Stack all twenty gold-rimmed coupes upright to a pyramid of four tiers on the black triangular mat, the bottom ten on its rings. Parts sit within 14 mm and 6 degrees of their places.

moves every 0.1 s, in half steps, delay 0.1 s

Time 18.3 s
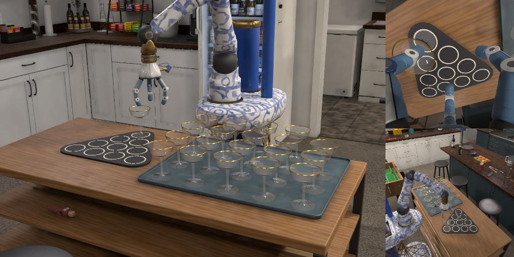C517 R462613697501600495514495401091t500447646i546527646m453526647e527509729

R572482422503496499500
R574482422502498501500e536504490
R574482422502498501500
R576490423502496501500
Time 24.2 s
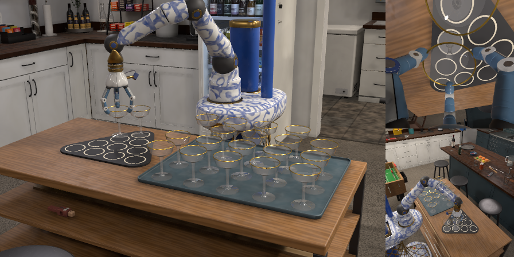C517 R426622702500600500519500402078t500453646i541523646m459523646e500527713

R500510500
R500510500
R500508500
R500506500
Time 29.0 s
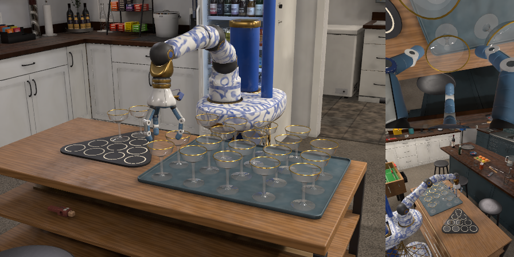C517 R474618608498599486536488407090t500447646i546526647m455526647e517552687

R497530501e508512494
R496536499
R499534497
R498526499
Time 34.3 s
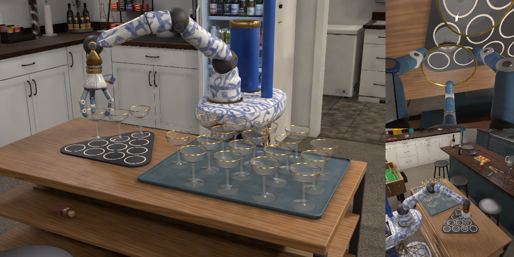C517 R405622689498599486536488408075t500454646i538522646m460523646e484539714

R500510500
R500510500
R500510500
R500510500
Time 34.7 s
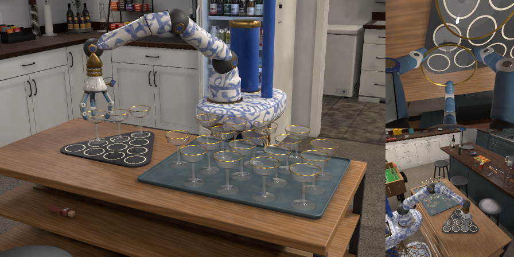C517 R405625689498599487536489407075t500454646i538522646m460523646e483540713

R500508500
R499506502
R500504500
R500502500
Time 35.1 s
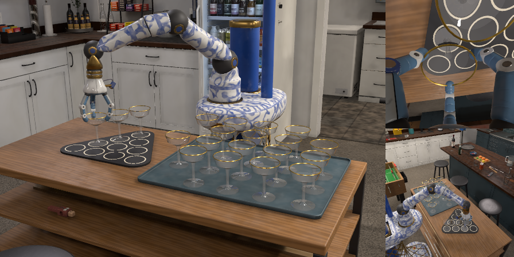C517 R405626689498599487536489407075t500454646i538522646m460523646e483540713

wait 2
Rt500506499i495496499m506495499
Rt500501500i499500500m501499500
Rt500499500i501500500m499500500
Rt500499500i501501500m499501500
R500500500t500498500i502501500m498501500
Rt500498500i502501500m498501500
Rt500494500i506504500m495503500
Rt500496500m496502500
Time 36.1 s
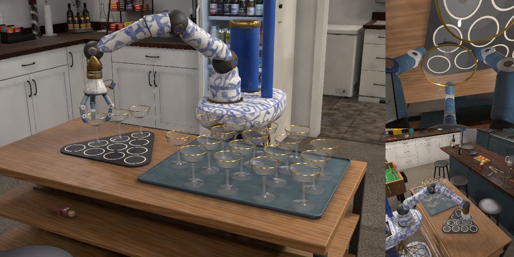C517 R405626689498599487536489407082t500450646i541523646m458525646e483540713

hold
hold
R502490501
R501470503
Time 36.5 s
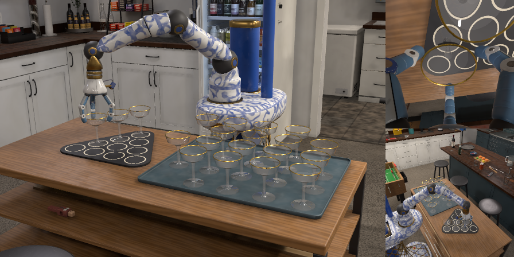C517 R405626689498599487536489407090t500447646i546526646m454526646e483540713

R504458501
R508456496
R518466483
R536478463499500497500
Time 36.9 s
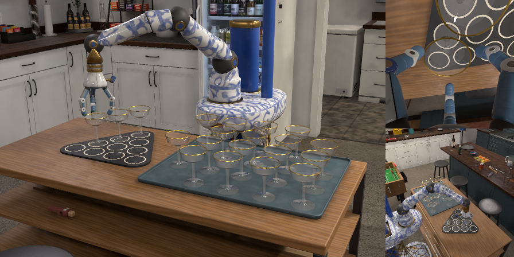C517 R407618688498599487536489407090t500447646i546526646m454526646e486536714

R556488446e542484479
R569490431498498499500e553482472
R579488422e556482475
R581490420499500497500e553484479
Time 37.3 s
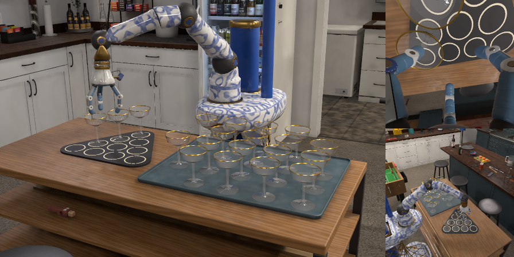C517 R419615676498599486537488408090t500447646i546526646m454526646e497532709

R581490420497500497500e550488480
R579490420
R582490418499500497500
R582490418499500497500
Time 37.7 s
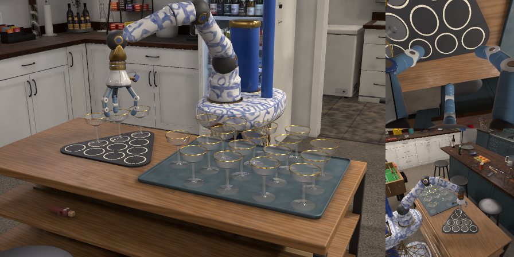C517 R437613659499599485536486408090t500447646i546526646m454526646e508530705

R579490420497500497500
R579490420
R581490420e541510477
R581490420496498499500e541514477
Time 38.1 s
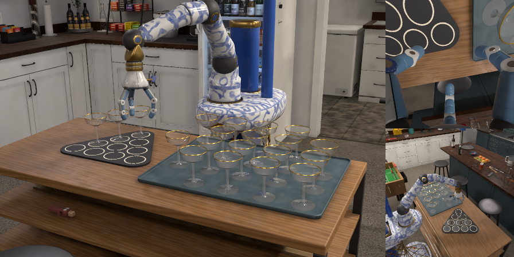C517 R454611641501599484536485408090t500447646i546526646m454526646e516531701

R582490418
R579490420496500499500
R579490420
R579488420497500497500
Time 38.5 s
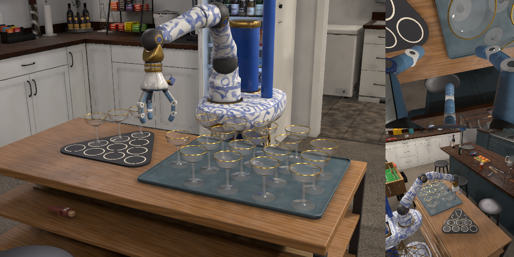C517 R472609624502598482536483408090t500447646i546526646m454526646e523535696

R578490417
R576498417
R575512419496498499500
R569528427
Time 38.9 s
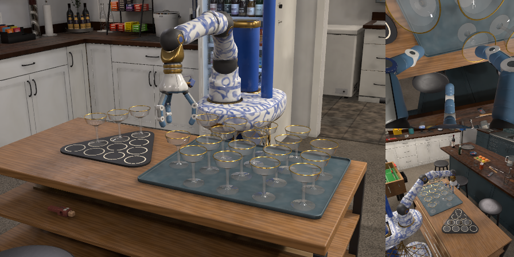C517 R489608606503598482536482408090t500447646i546526646m454526646e525546689

R554538441497500497500
R533540462
R514532481496500499500
R504516493
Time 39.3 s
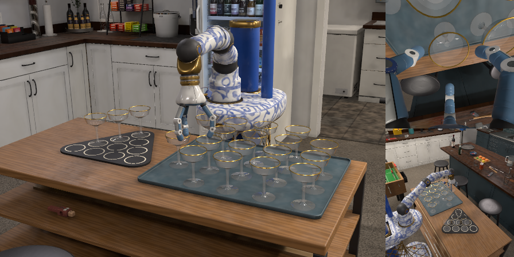C517 R499615595504598481536481409090t500447646i546526646m454526646e525556684

hold
hold
hold
R499514502t500496500i504502500m496502500
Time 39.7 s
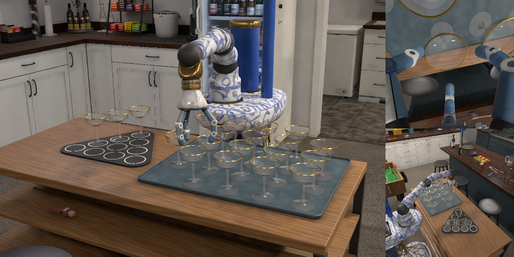C517 R499617595504598479536479409090t500447646i546526646m454526646e525555684

R497530501
R498540499e511512493
R499540497i501501500m499501500
R501532496
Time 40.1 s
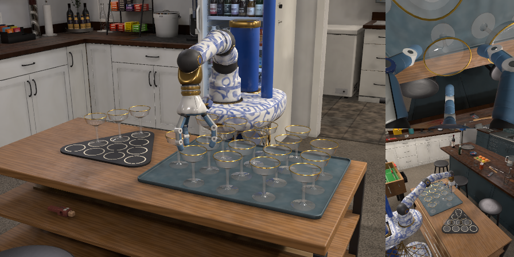C517 R498623595504598479536479409098t500443646i549528646m451528646e526558683

R501520498
R500508500
hold
R500500500
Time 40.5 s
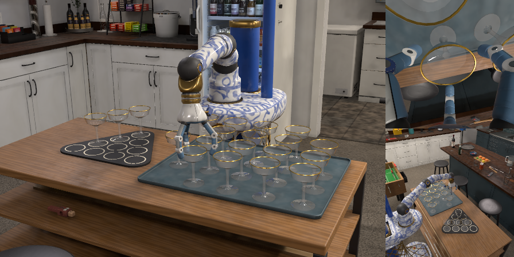C517 R499627594504598479536479409098t500443646i549529646m451528646e527559683

hold
Rt500503500i497498500m503498500
Rt500509500i492495500m508496500
Rt500512500i489494500m511494500
Ri490494500m510494500
Rt500504500i496497500m504497500
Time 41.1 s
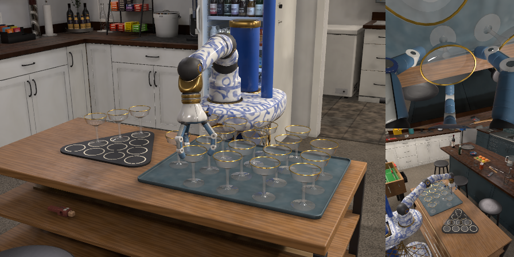C517 R499627594504598479536479409079t500453647i541524646m459524647e527559683

Rt500501500i499499500m501499500
Rt500505499i494497499m507496499
Rt500510499i488494498m513492498
R500496500t500512498i485492497m515490497
R499480502
R497462501m514491497
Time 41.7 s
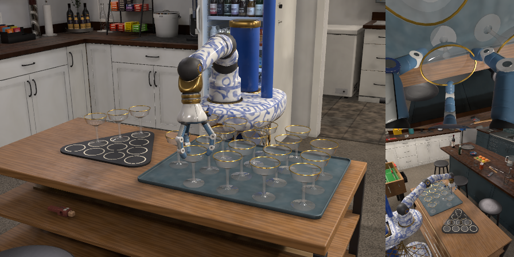C517 R499627594504598480536479409075t500454647i538522646m461523646e526558683

R494456505
R486460510500502500500
R468472524500506500500
R446482538500510500500
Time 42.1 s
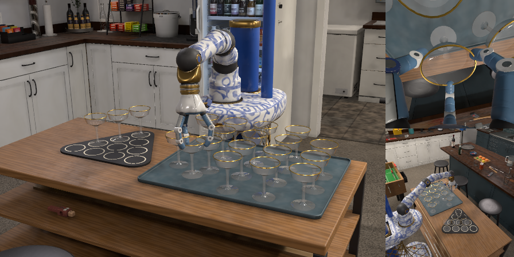C517 R496618596504598479535479409075t500454647i538522646m461523646e525554685

R427486553501512498500
R416486562501514498500
R410486567502516501500e485464522
R410488567502516501500e481472519
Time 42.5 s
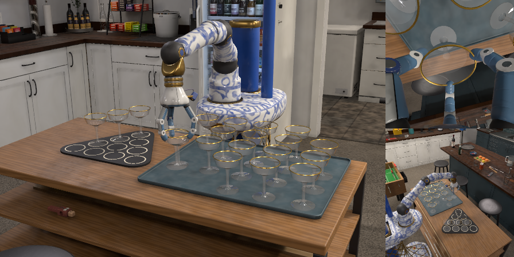C517 R480616607503598479526479406075t500454646i538522646m461523646e522545690

R411488565502516501500e475478520
R408488566502516501500
R410488567500516500500
R411488565500516500500
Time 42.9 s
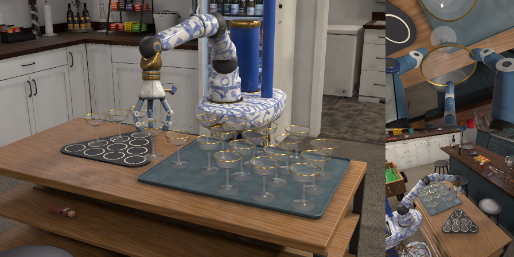C517 R461613621500598479515479403075t500454646i538522646m461523646e515540694

R411488565502514501500
R411488565502514501500
R410488567501516503500i488492497m514491497e460502515
R410488567499516502500e458506514
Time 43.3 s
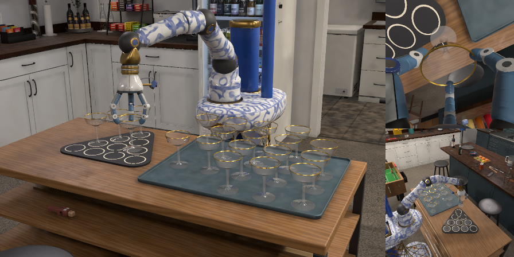C517 R442611635498598479504479402075t500454646i538522646m461523646e506539698

R411488565500516500500e451508516
R411488565500516500500e446512519
R411490565502516501500e443516522
R412490563499516502500e440520523
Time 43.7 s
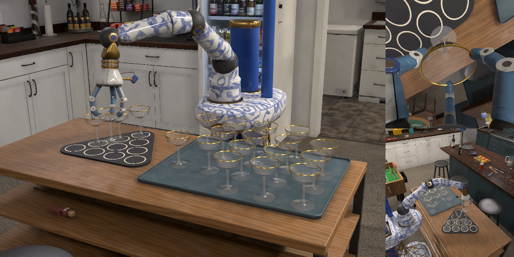C517 R422609649495598480492480402075t500454646i538521646m461523646e494542702

R411490565499516502500e437522527
R413492565500514500500e434530530
R413500565500514500500e431538535
R415512564499516502500e432544538
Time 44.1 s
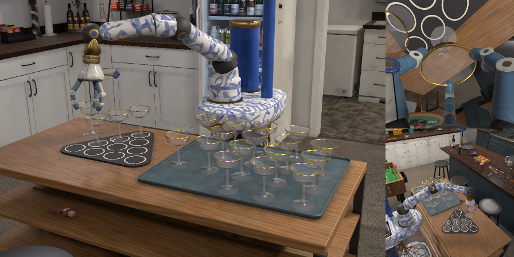C517 R403607663493598481481480404075t500454646i538521646m461523646e480548709

R423526558499516502500e438548537
R437538550499514502500e449544530
R458542535500510500500t500512498m513490497
R477536520500506500500
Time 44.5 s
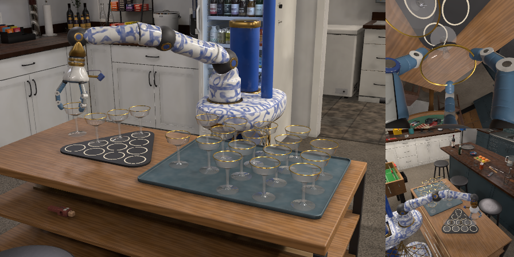C517 R387614675491598482471480406075t500454646i538521646m461523646e469558716

R489520507
hold
R500500500499500502500
hold
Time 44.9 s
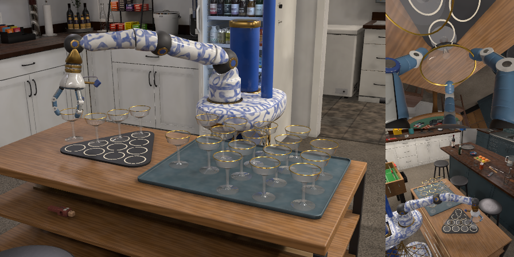C517 R385618677490598482469480407075t500454646i538521646m461522646e468559716

hold
hold
R500502500
R500508500
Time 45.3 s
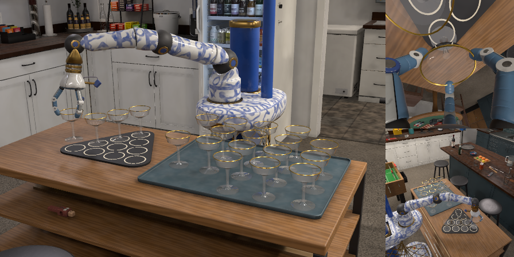C517 R385618677490598482469480407075t500454646i538521646m461522646e468559716

R500510500
R500510500
R500510500502500501500
R501510498
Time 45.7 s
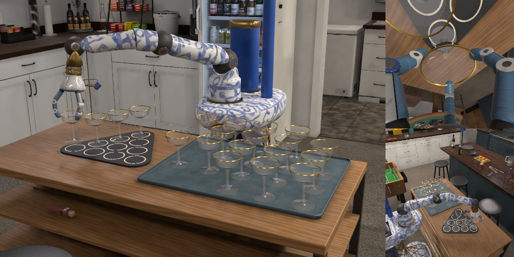C517 R385621677490598482469480407075t500454646i538521646m461522646e468560716

R501510498
R500510500
R500510500
R500510500
